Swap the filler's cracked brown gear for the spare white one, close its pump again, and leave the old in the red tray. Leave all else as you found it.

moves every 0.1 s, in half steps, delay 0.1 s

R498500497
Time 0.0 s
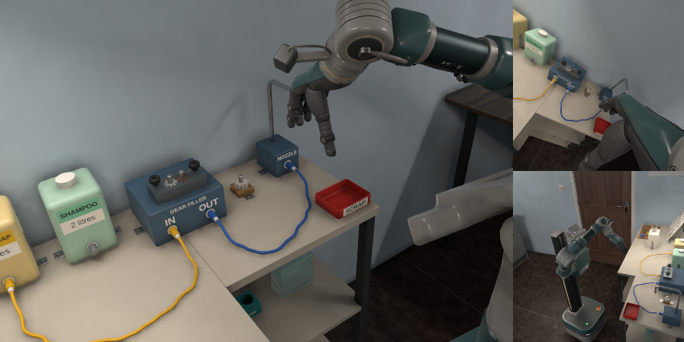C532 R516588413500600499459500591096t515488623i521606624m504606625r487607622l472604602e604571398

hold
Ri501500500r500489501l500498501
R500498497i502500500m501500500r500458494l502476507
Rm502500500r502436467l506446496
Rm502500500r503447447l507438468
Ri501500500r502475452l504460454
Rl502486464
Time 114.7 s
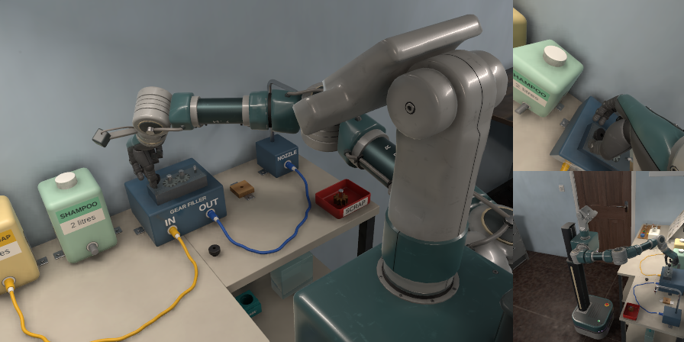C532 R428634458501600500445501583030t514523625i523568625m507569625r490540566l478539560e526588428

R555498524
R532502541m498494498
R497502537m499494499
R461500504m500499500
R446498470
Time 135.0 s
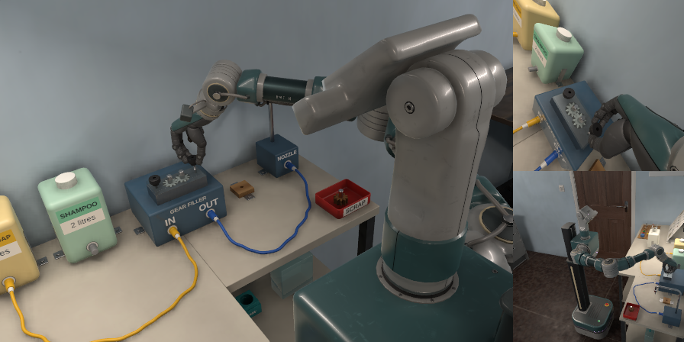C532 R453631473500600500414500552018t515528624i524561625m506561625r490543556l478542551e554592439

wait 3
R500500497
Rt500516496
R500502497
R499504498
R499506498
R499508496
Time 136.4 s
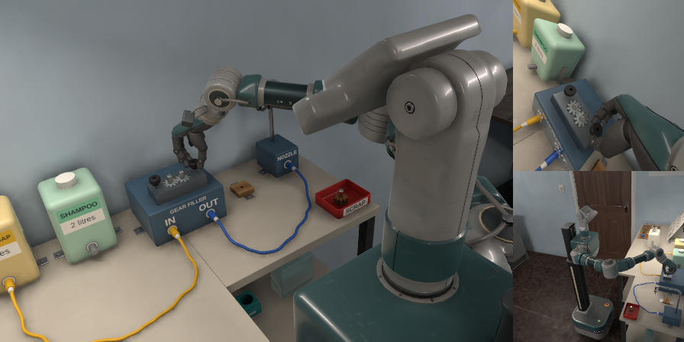C532 R453634473499600500415499552018t514528624i524561625m506561625r490543556l478542551e554593440

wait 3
R499500496499504498500
R499500496499524498500
R500502497502546499500
R500502497502558499500
R500500497500558500500
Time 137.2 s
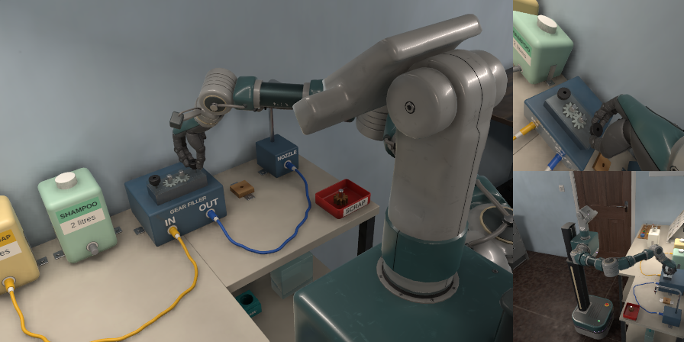C532 R453634473500600500428500570018t513528624i524560625m506561625r490543556l478542551e553591439

R500500497500536500500t503515496
R499502496502514499500
hold
R499500496500500500500
hold
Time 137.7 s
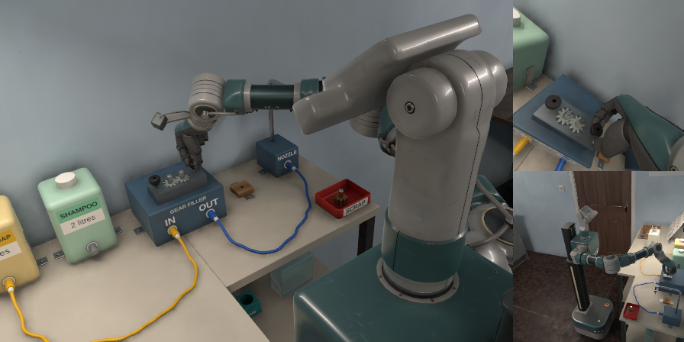C532 R453634473500600500446500584018t514528624i524560625m506561625r490543556l478542551e549588438

Rt504516496
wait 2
Rt502508498i499496499m500496498
Rt499500500i500499500m500499500
R498502494t499499500i500501500m500501500
Rt500498500i500501500m500501500
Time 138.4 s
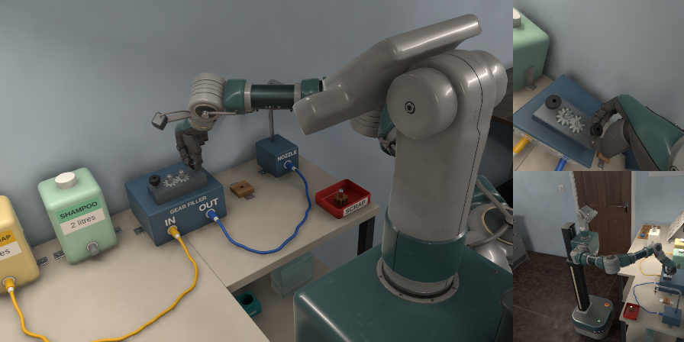C532 R453634473500600500445500584020t514527624i524561625m506562625r490543556l478542551e549588438

Rt500498500i500502500m500502500
R498500494t500497500i500503500m500502500
R495498479t500497500i500504500m500504500
R493498468t500499500
R518498487m500501499
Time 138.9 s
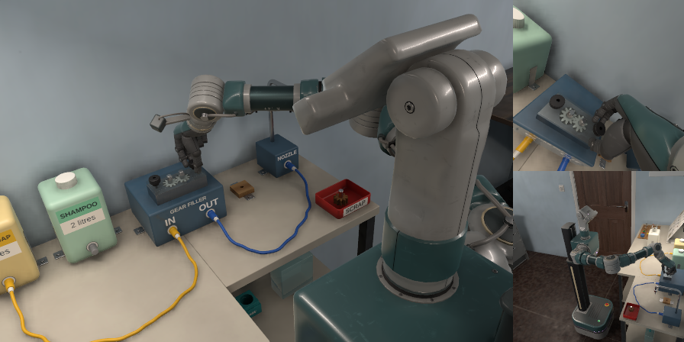C532 R452634471500600500446500584029t513524624i524565625m505570626r490543556l478542551e549588438

R542498516m500496498
R531498539m500492498
R498500538i498493499m500492498
R460498507i498493498m500498500
R444498472t501500500i500500499m500501500r500499502l500500502
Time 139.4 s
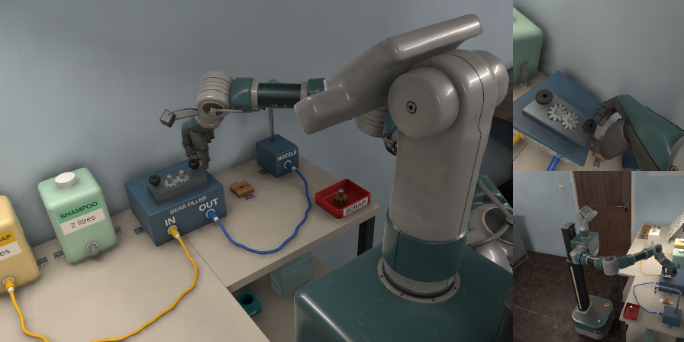C532 R455634477500600500445500584027t513524624i524566625m506566625r490543556l478542551e552589438

R468498454i500503500m500503501r500497503l501498505
R506498458t505505500r500497503
R544496492t502502500r500497503l500499503
R558498524m501500500r500500505l500500502
R535500541m500493498r500501504l500500502
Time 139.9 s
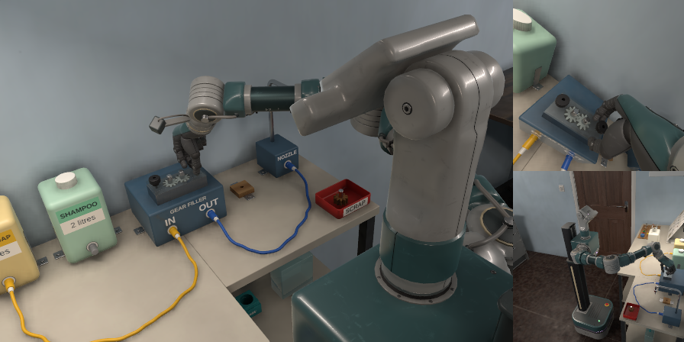C532 R454634471500600500445500583033t515525624i524569625m506575627r490540560l478540556e550588438

R497500537r500501503
R456500505i499496500r500500502
R441500471i500499500m500501500r500500502l500499501
R468498454m500501500
R508496460
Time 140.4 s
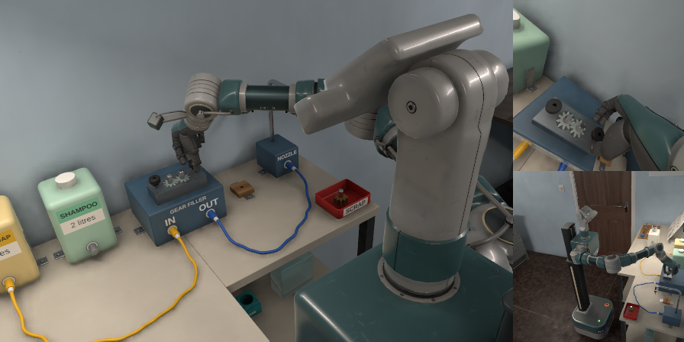C532 R449634473500600500445500584031t513522625i524568625m506569625r490540565l478540558e546589437

R546498491r500500501l501500501
R557498523
R532500541m499493499
R497500537m499494499
R459500505m500499500
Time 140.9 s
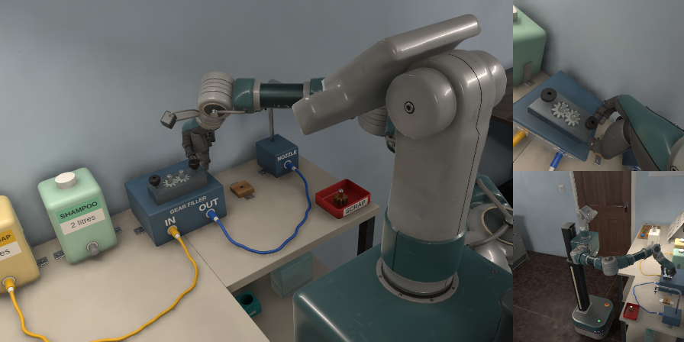C532 R457634475500600500445500584030t515525624i524570626m506569625r490540566l479539559e553589439

R444500472
R468498454
R505498459
R544498492l500500501
R557498523
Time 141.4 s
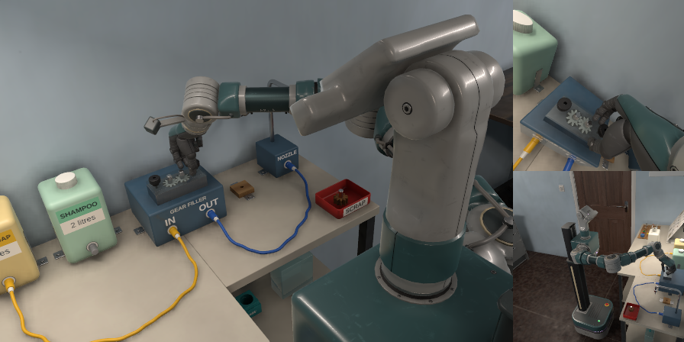C532 R451634469500600500445500584031t515524624i524569625m507572626r490540566l479539559e547588437

R532502541m499494498
R497502537m499494498
R459500505m500499500
R443498470
R468498454
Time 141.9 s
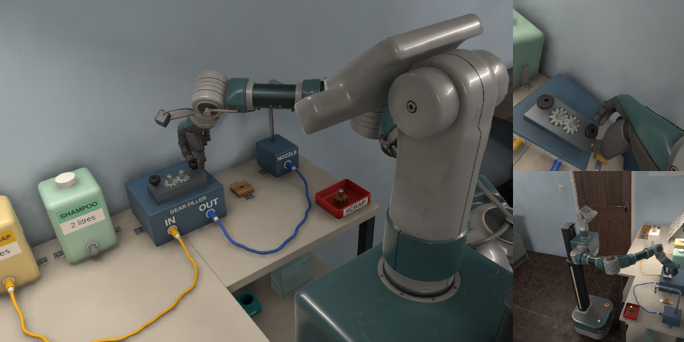C532 R452634475500600500446500584032t511521625i524569625m506568625r490540566l479539560e549589438

R506498458t504505500
R544498492
R555498524t500501500
R532500541
R497500537m499494498
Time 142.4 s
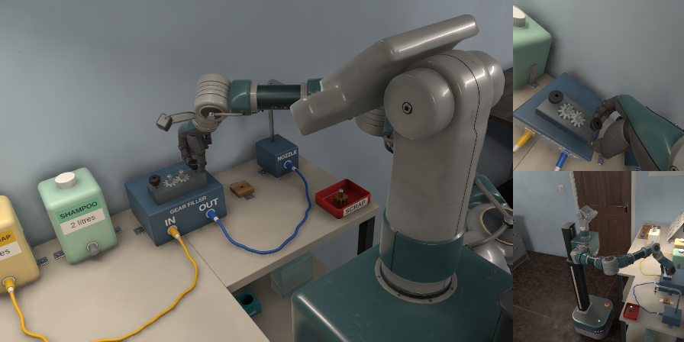C532 R456634473500600500445500584032t515525625i525573626m507571626r490540566l479539560e553588439

R459500505t500499500m499499500
R443500470
R468498454m500501500
R506498458t505505500
R544498492t501502500
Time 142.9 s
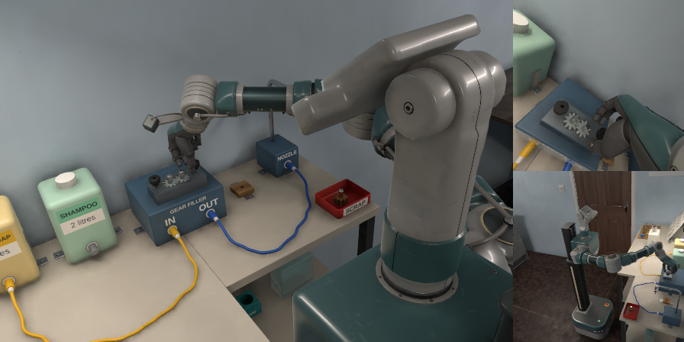C532 R449634470500600500445500584030t515524625i524569625m506569625r490540566l479539560e546589437

R555498524
R532500541m499493499
R497500537
R458500504m500499500
R443500470
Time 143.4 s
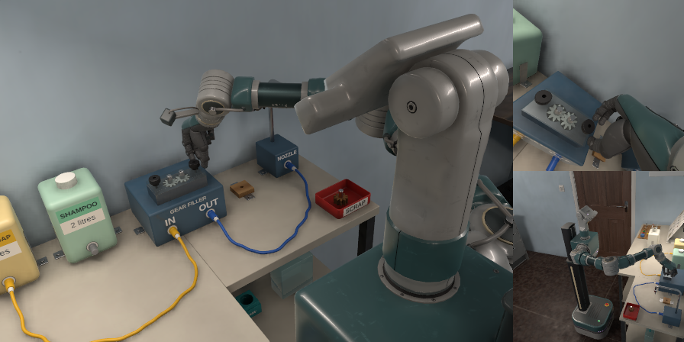C532 R455634477500600500446500584029t515525625i524569625m506568625r490540566l479539560e552589439

R468498454
R506498458t504505499e516486501
R544498492t501501500
R555498521
R525500524
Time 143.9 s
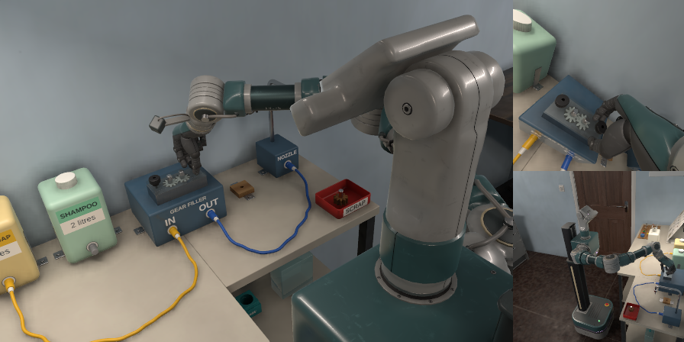C532 R454634471500600501445499584032t515525624i524569626m507575627r490540566l479539560e550587438

R488500507m499494498
R475500496i499494499m500499500
R486500495
Ri500499500
Ri500501500
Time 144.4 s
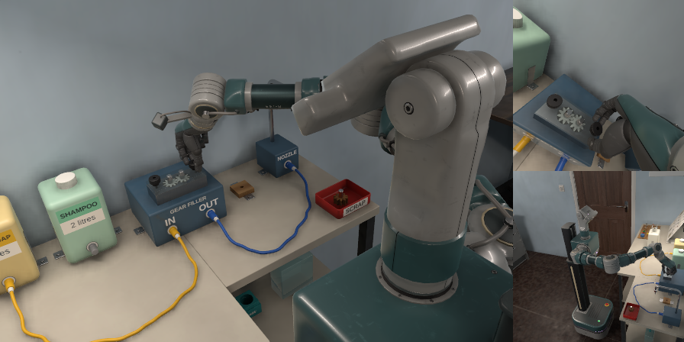C532 R453634473500600500445500584029t515525625i524568625m506569625r490540566l479539560e550588438

R499500496
R490500480
R489498468
R516498488
R541498519
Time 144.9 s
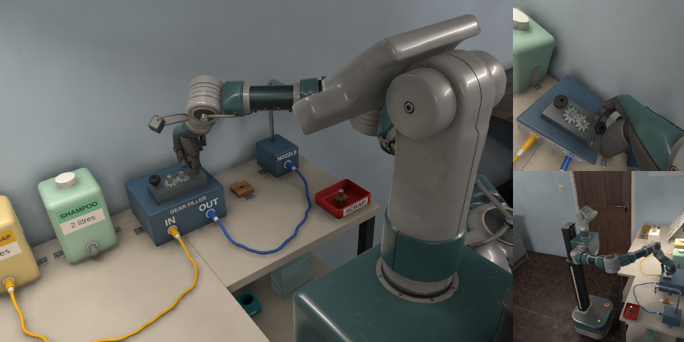C532 R452634470500600500445500584032t515525625i524569625m506574627r490540566l479539560e549587438

R530498537m499492498
R497500537
R459500505i499496500m500499500
R444500472i500499500
R468498454
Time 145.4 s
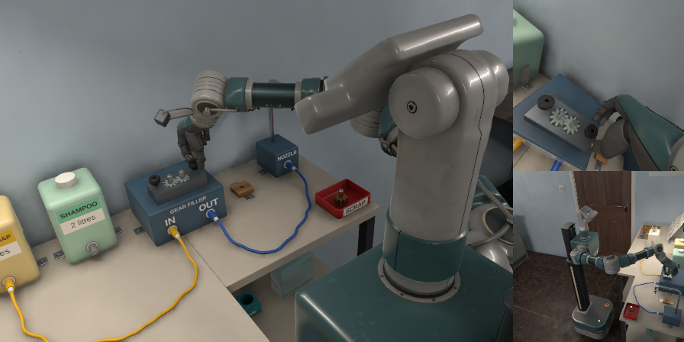C532 R452634475500600500445501584032t511521625i524569625m506568625r490540566l479539560e549588438

R508498460t504505499m500501500
R546500491t501502499
R558498524
R534500542m499493498
R497500537t499499500m499494498
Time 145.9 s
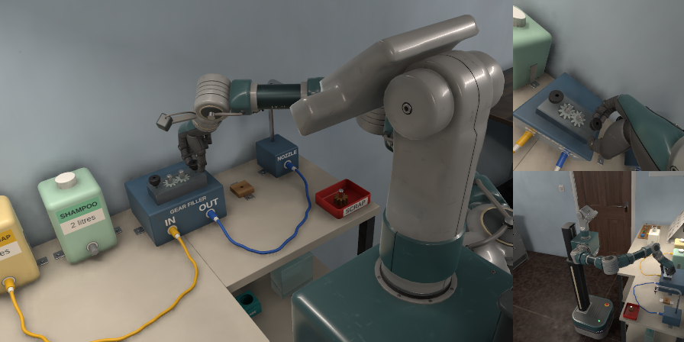C532 R456634473500600500445500584032t516525624i525574626m506571626r490540566l479539560e553588438

R458500504m500499499
R443500470
R468500454t502501500m500501501
R508498460t504505500
R544498492t501502500
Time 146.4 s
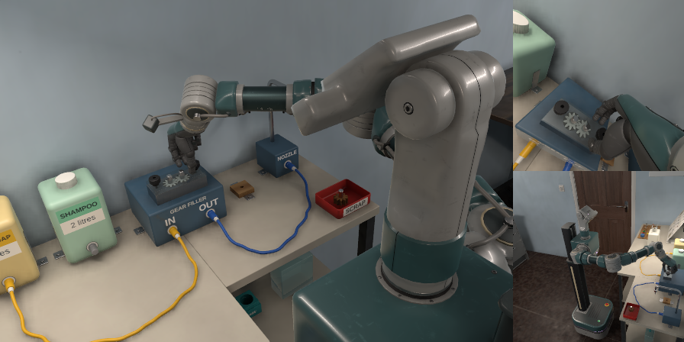C532 R449634470500600500445500584030t514524624i524569625m506569625r490540566l479539560e546588437

R555498524
R532502541m499493498
R497500537m500494498
R459500505m500499499
R443500470
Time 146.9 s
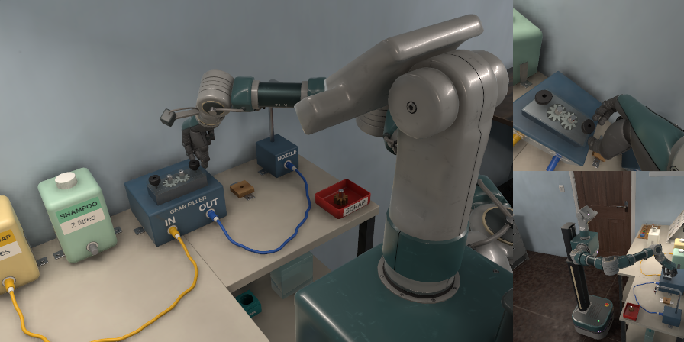C532 R455634477500600500446500584028t515525624i524569625m506568625r490540566l479539560e552589438

R468498454t502501500
R506498458t505505500
R544498492t501501500
R556498526
R534502542m499493499
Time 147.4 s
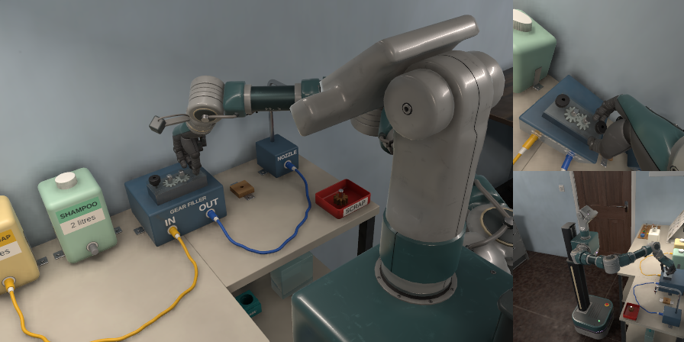C532 R454634471500600500445500583032t515525624i524569625m507575626r490540566l479539560e550588438

R497502537
R458500504m500499500
R443498470
R468498454
R506498458t504505500
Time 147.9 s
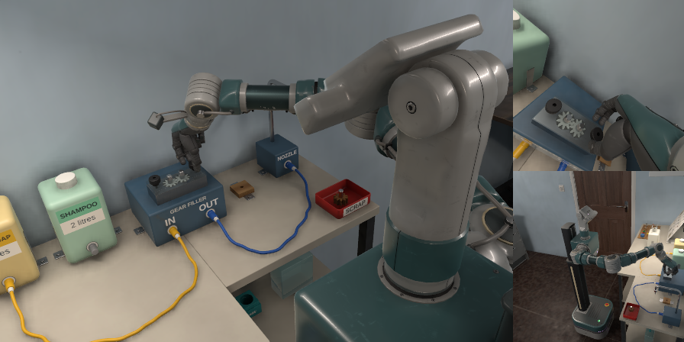C532 R449634473500600500445500584031t513522625i524569625m506568625r490540566l479539560e546589437

R544498492t501502500
R556498526
R534502542
R497502537m500495499
R458500504m500499500
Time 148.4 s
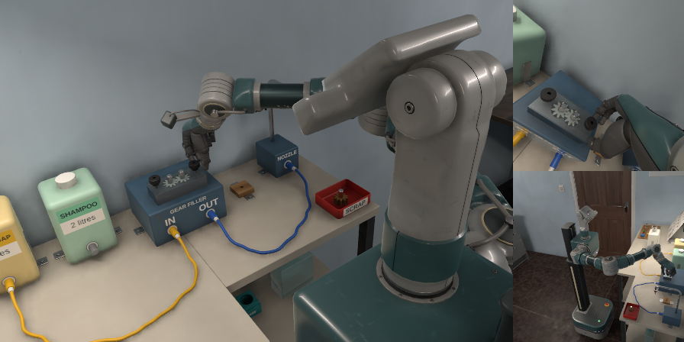C532 R457634476500600500445500584029t515525625i524570626m506569625r490540566l479539560e553588439

R443498470
R468498454t502501500
R506498458t505505499
R544498492t501501500
R556498526
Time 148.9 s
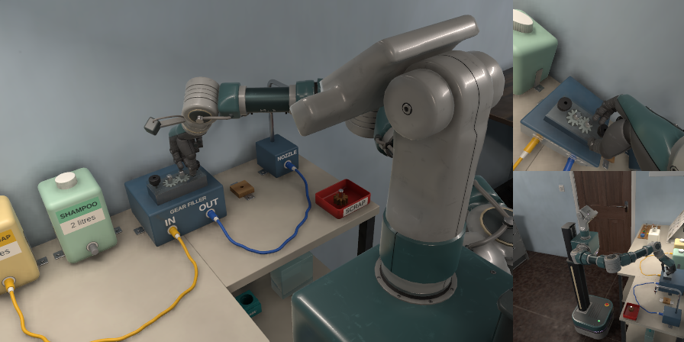C532 R451634469500600500445500584030t515525624i524569625m507572626r490540566l479539560e547588437

R534500542
R497500537m500495499
R458500504m500499500
R443500470
R468498454m500501500
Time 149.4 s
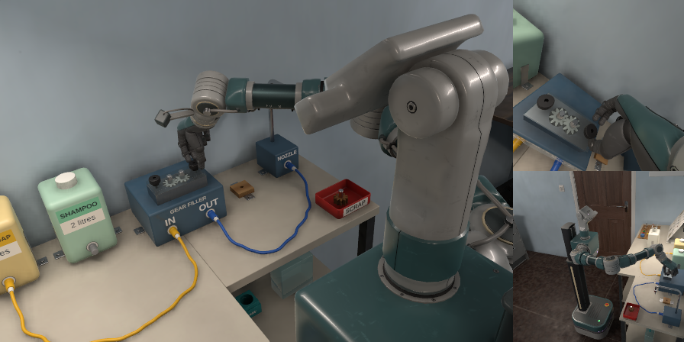C532 R452634475500600500445500584032t511521625i524569625m506568625r490540566l479539560e549589438

R506498458t504505499e516486501
R546498491
R557498523
R534502542m499493498
R498502538t500499500m499493498
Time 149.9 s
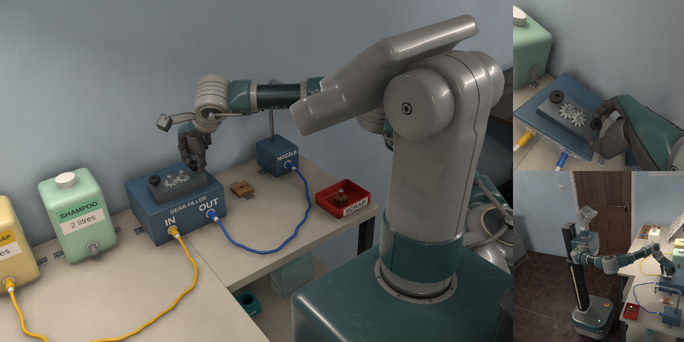C532 R456634473500600500445500583032t515525624i526574626m507572626r490540566l479539560e553587438

R459500505m500498499
R443498473m500500501
R476498471m500501501
R516498488501494502500t504505500
R530500500500462500500t501502500
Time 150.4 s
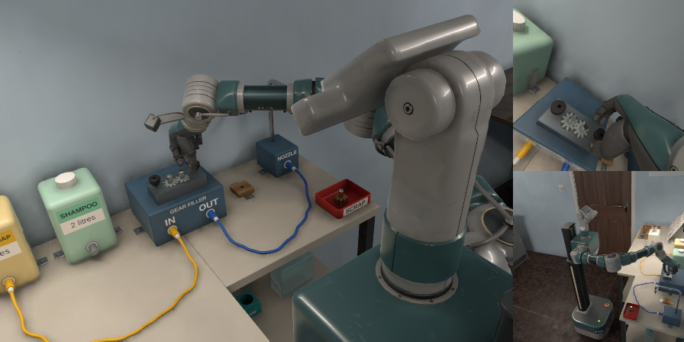C532 R450634472500600500445500583030t515524624i524569625m506569626r490540566l479539560e546588437

R514500499500432500500
R500500497500448500500
R496498498500480500500
R496498495
hold
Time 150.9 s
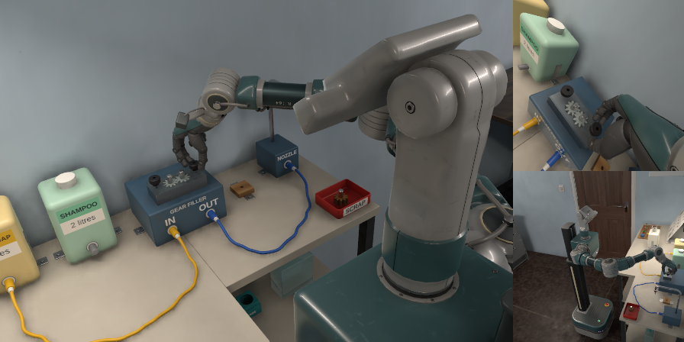C532 R453634473500600500420500560029t515525624i524569625m506569626r490540566l479539560e554591439

hold
hold
Rt500505500i500495500m500494500
Rt500509500
Rt500504500i500495500m500494500
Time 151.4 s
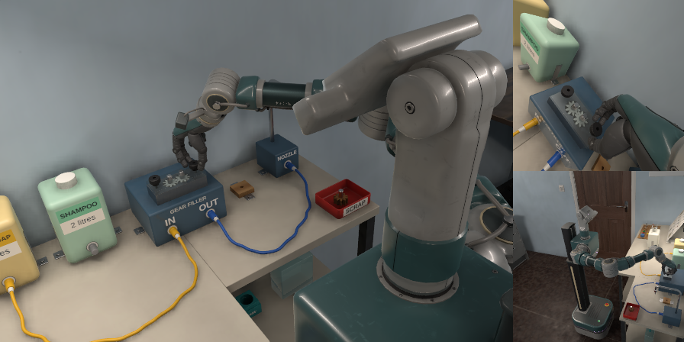C532 R453634473500600500420500560025t515527624i524566625m506566626r490540566l479539560e554591439

Rt500499500i500495500m500499499
Rt500506498i499497499m500496498
Rt501518495i498493498m500490496r500500498l500500498
Rt503529489i498488495m499486494r500500497
Rt502523492i499490497m499488495l501500497
R500498497500512500500t501521493r500500497
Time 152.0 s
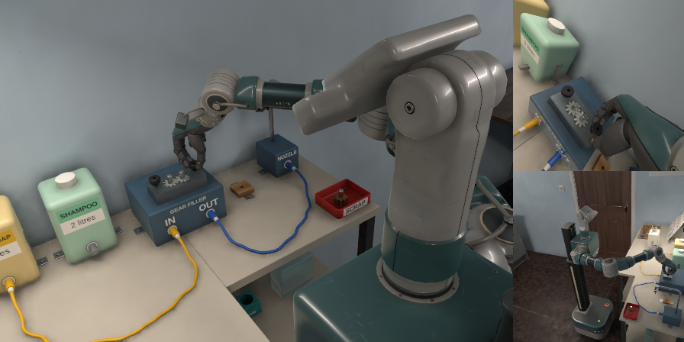C532 R453634473500600500420500560017t516531624i524562625m506564625r490540564l479540558e554591439

R500498497500536500500r500500497l501501498
R500498497502552499500i498491497l500500498
R500498497502558499500t503521493m500487495r500500497l500500498
R500498497501558502500t505523492i497490497m500486495l500500498
R500498497501558502500t506526491i497489496m500485494r500500497l500501498
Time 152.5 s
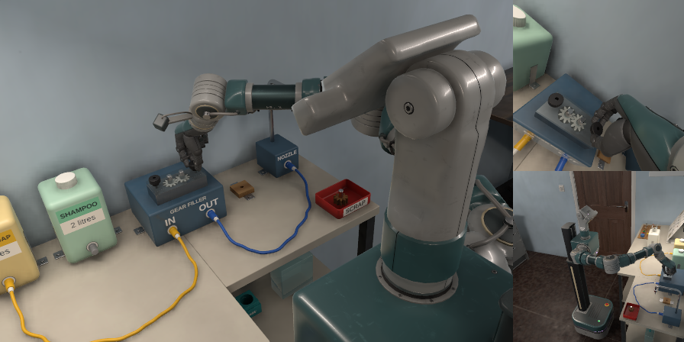C532 R453635473500600500448500585017t512531624i525562625m506564625r490540560l479540555e550588438

R502498499500558500500t507528488i497487495m499483492l500501498
R502498499500558500500t508528488m499482492r500501498l500501498
R502496499502550499500l500501498
R503496498502536499500t510528488
R503496498500524500500r499501499
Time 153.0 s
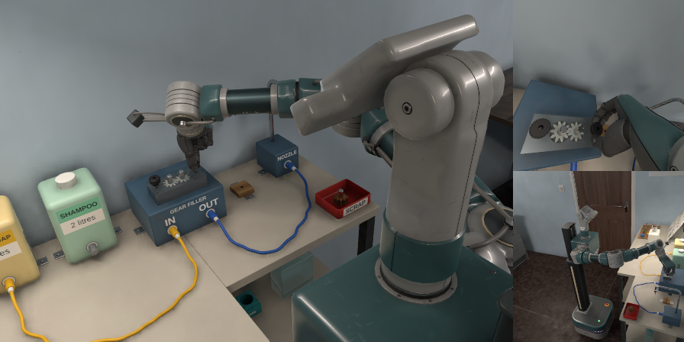C532 R453635473500600500494500600016t511532623i524561625m507564626r491541557l478541552e539585434

R503496498500520500500
R500498497500496500500
Rt512529488i497487495r500502499
hold
hold
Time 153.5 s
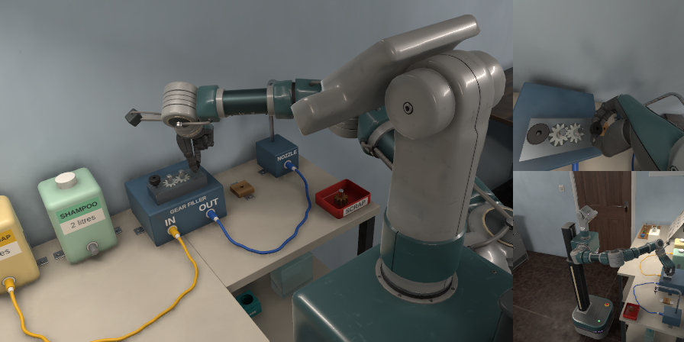C532 R453635473500600501498499600016t512531624i524562625m507564626r490542556l478542551e537585433

hold
R500498497500502500500t508521493i498490497m499488495
R500498497500504500500t502506499i499497500m500496499
Rt500499500i500501500m500501500
Rt500499500i500502500m500501500
Rt501499499i500502499m500502499
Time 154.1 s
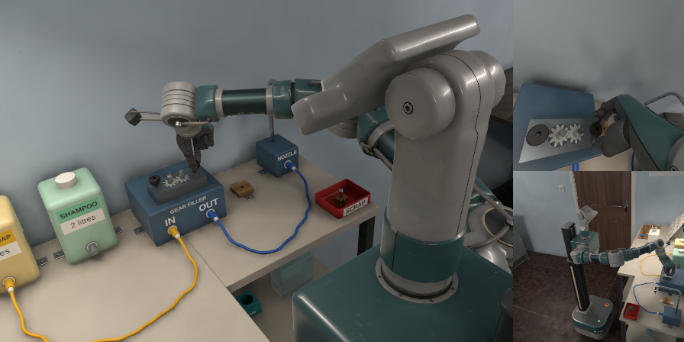C532 R453635473500600500499500600020t512529624i525563625m507565626r490543556l478542551e537585433

Rt501498500i500502500m500502500
R499492496t502494500i500506500m500506500r500499502l500499501
R499484496t502488500i500513500m500510500r500498503
R500470497t502486500i499515500m499513499r500498507l500498505
R501460494i499510500r500500505l500499504
R505460476500492500500r500499503l501498504
